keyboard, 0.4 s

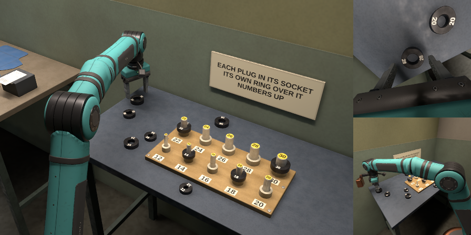R -163 803 1314, 0 100 0, -80 0 -59, 75. Camera 830, 0 58 82, 100 0 0

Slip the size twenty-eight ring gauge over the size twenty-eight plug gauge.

> a1 f23 s1
